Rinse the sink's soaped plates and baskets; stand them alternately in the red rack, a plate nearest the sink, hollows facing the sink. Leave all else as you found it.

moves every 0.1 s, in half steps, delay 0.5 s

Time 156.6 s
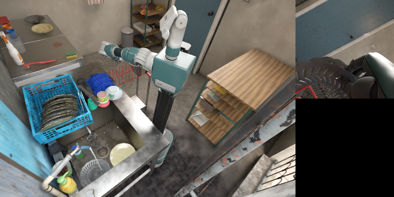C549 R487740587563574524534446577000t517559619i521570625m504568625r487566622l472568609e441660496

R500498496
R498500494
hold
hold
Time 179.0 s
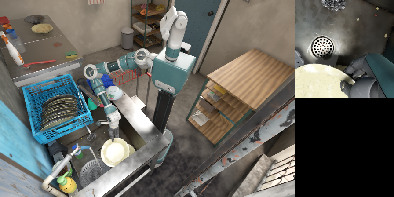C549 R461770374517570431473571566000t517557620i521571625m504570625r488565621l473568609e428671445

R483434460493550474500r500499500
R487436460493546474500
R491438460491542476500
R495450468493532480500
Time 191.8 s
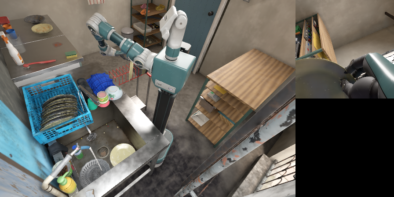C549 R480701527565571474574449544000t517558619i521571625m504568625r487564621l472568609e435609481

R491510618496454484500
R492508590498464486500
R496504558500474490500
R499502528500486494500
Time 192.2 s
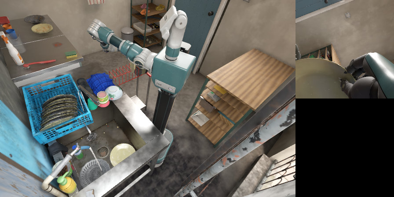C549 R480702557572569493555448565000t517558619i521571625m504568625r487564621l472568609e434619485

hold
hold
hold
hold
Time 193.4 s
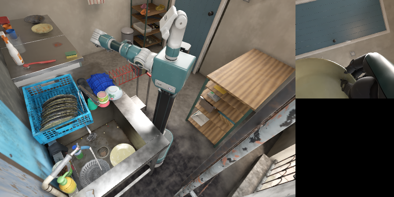C549 R478704582579559514526446580000t517558619i521571625m504568625r487564621l472568609e433635489

R506544494502494504500
R504550492502494506500
R504554492502496506500
R506556494502498508500
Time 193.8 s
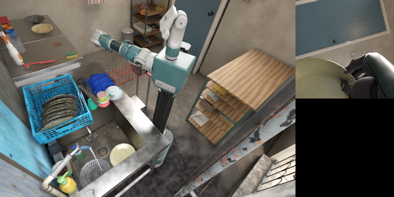C549 R478705582579559515525446580000t517558619i521571625m504568625r487564621l472568609e433635489

R508558496502500510500
R508556496504500510500
R510556496504500510500
R508552496504500510500
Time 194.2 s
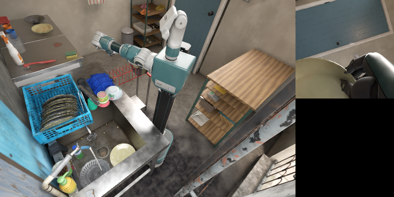C549 R479715581577561519524446581000t517558619i521571625m504568625r487564621l472568609e434640490

R508546494504500508500
R506540494504500506500
R504538494502500504500
R502530496502500504500
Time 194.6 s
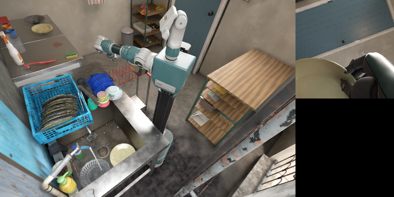C549 R480728581573566520527446579000t517558619i521571625m504568625r487564621l472568609e435648492

R502522496
R502512496
R502506496
hold
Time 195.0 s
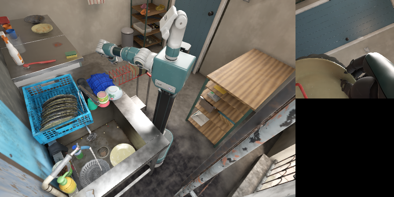C549 R481738580569569522530445578000t517558619i521571625m504568625r487564621l472568609e437655493

hold
hold
hold
hold
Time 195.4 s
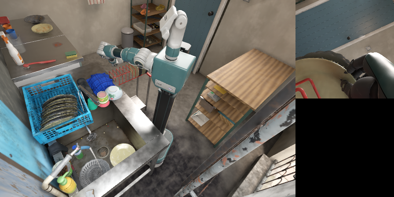C549 R481742580568570522531445578000t517558619i521571625m504568625r487564621l472568609e439660494

hold
hold
Rt501510494i499491498m500497499r501499500
Rt500502499i500498500m500499500r500499500
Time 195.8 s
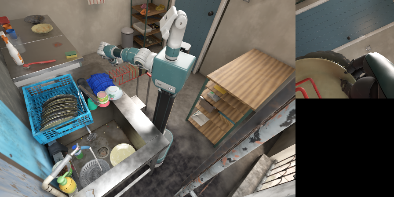C549 R481743580568570522531445578000t517558619i521571625m504568625r487564621l472568609e439660494

Rt500499500i500501500m500501500r500501500l500501500
Rt500499500i500502500m500502500r500502500l500502500
Rt500499500i500502500m500503500r500503500l500503500
Rt500498500i500502500m500503500r500503500l500503500
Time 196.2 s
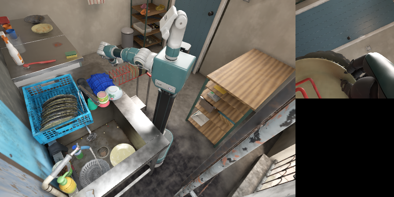C549 R481742580568570522531445578000t517558619i521571625m504568625r488564621l472568609e439660494

Rt499484502i500507500m500507500r500508500l500507500
Rt498469504i500512500m500512500r500513501l500512500
Rt498464504i500516500m500515500r500515501l500514500
Rt499473503m500509500l500508500
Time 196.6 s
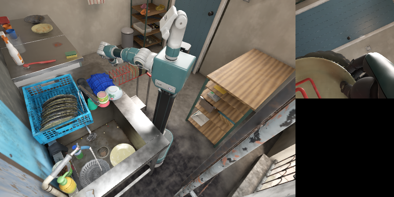C549 R481742580568570522531445578000t517556619i521573625m504569625r488565621l472569609e439660494

Rt500485501i500505500m500503500r500503500l500501500
Rt500493500i500499500m500498500r500499500
Rt500497500i500497500m500496500r500498500
Ri500496500m500496500r500498500
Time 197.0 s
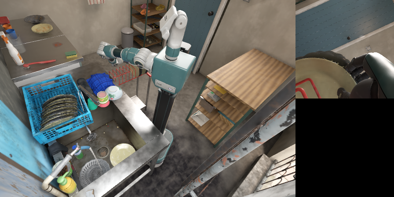C549 R481742580568570522531445578030t515536623i521583625m504579625r488577621l472580610e439660494

Ri500496500m500497500
R500496496i500496500
R496490496i500496500
R490478494i500496500
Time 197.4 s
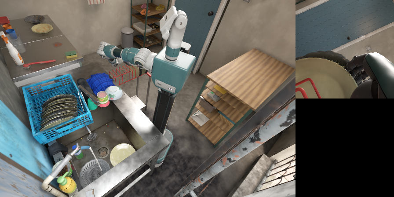C549 R481742580568570522531445578057t515515624i521590625m504584625r488582622l472584610e439660494

R484462492i500496500
R478444491502498500500
R478426485
R483412468502502500500
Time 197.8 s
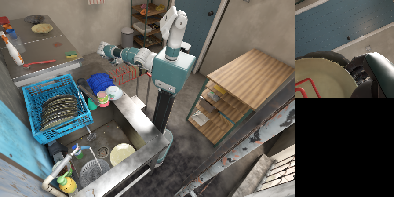C549 R481742580568570522531445578054t515514624i521585625m504581625r488581622l472583610e439660494

R499416444502510500500
R522440413504518500500
R541468391504524500500
R553492379506526500500e502454494
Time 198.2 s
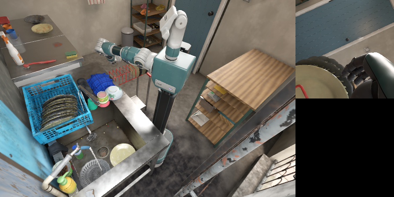C549 R477733579568569523530445578052t515514624i521581625m504581625r488581622l472583610e437653492

R557508372504528500500e504472500
R557516368504526500500
R555516369502526498500
R552516367502526498500
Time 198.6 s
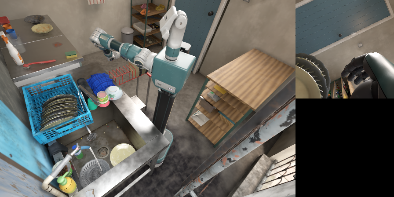C549 R478719565569569519536443574052t515514624i521580625m504581625r488581622l472583610e433634489

R548518365500524500500
R544518363500522500500
R540516363498522500500
R536514361498520500500
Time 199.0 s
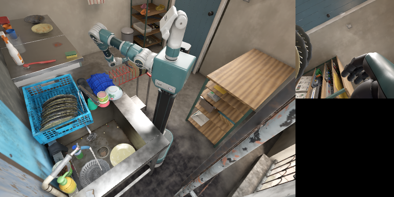C549 R488720542571569510548441565052t515514624i521580625m504581625r488581622l472583610e434626487

R532514359498520502500
R528512359496518502500
R524512357494516502500
R520510357492514502500
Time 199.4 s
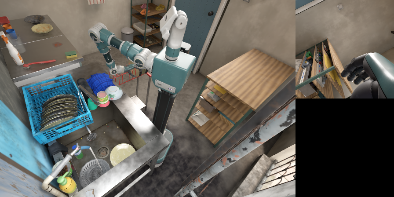C549 R498724511572569498558441555052t515514624i521580625m504581625r488581622l472583610e434625487

R514510358490514504500
R506510358490512506500
R500514356488510506500
R496516356486506508500
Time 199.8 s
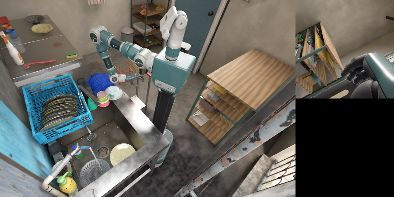C549 R504726482570570488566442549052t515514624i521580625m504581625r488581622l472583610e433629488

R490518358484504510500
R482518358482502512500
R476520361482500514500e493574448
R470524365482498518500
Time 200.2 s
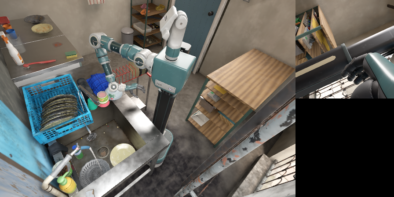C549 R506728453567571478571448547052t515514624i521580625m504581625r488581622l472583610e432638487

R462528367485496524500
R457534371485492528500
R453538375485490532500
R449544381487486536500
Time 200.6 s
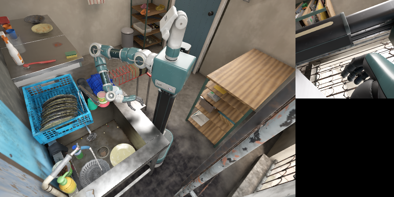C549 R502732423561573469576458551052t515514624i521580625m504581625r488581622l472583610e431654482

R445552389489484540500
R441560396491482546500
R437568406493480548500
R434576416493478552500
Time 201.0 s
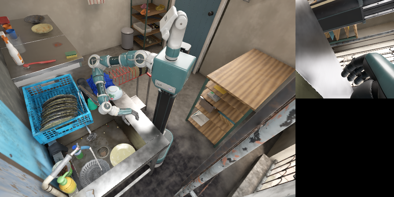C549 R493739396549579464578478558052t515514624i521580625m504581625r488581622l472583610e430669467

R430582428495478552500
R424586438495478554500
R421590450495478554500
R415594460495478552500
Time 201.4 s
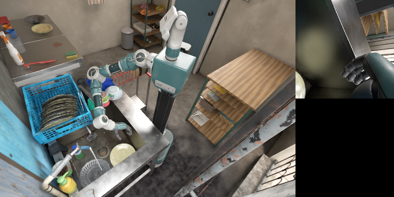C549 R480751373530588463573504568052t515514624i521580625m504581625r488581622l472583610e432679447

R413596474495478548500
R412594486493482544500
R422582496493486538500
R440560502493490528500
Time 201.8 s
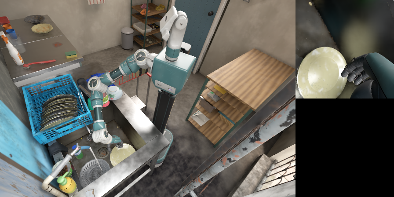C549 R464768357502593463555530578052t515514624i521580625m504581625r488581622l472583610e437683428

R464538505494492516500
R484518506
hold
hold
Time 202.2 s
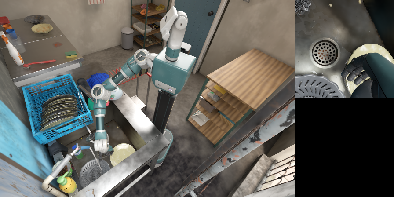C549 R444787352478588458531547583052t515514624i521580625m504581625r488581622l472583610e444688417

hold
hold
R502500504
R502502506
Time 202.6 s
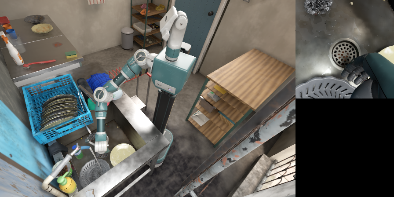C549 R437794351471584454522552582052t515514624i521580625m504581625r488581622l472583610e447691415

R502502506500500502500
hold
hold
hold
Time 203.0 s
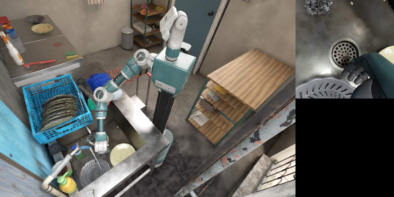C549 R437794352471584454522552582052t515514624i521580625m504581625r488581622l472583610e447691415

hold
hold
hold
hold
